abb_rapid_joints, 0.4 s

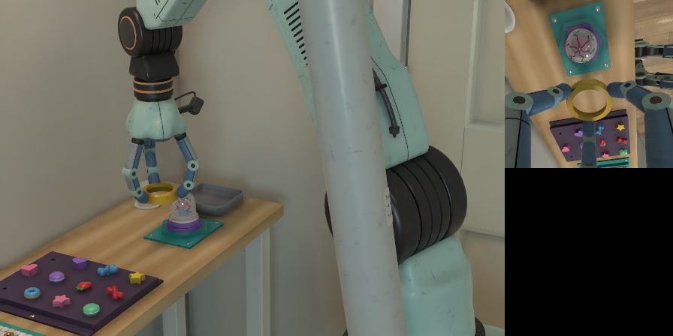R joints 23 15 106 5 50 -164, 406 -178 101, 0 -1 -100, -74 67 0, 51, tips 0 -33 146, 30 16 146, -29 17 146. Torso joints 217. Base. Camera -307 842 581, 44 -83 -34, -88 -47 -1
MoveAbsJ [23.1,15.0,105.8,4.5,50.1,-163.5], vmax, fine, tool0;
g_MoveTo 51.2;
Set_thumb [0.0,-32.7,145.8];
Set_index [29.9,16.5,146.3];
Set_middle [-29.3,17.1,146.0];
Set_torso [216.5];
Set_base [0.0,0.0,0.0];

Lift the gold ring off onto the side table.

MoveAbsJ [17.7,17.5,110.4,4.4,43.0,-161.3], vmax, fine, tool0;
g_MoveTo 36.3;
Set_thumb [0.0,-17.8,140.9];
Set_index [8.5,6.7,138.3];
Set_middle [-8.8,6.7,138.0];
Set_base [-0.1,0.0,0.0];
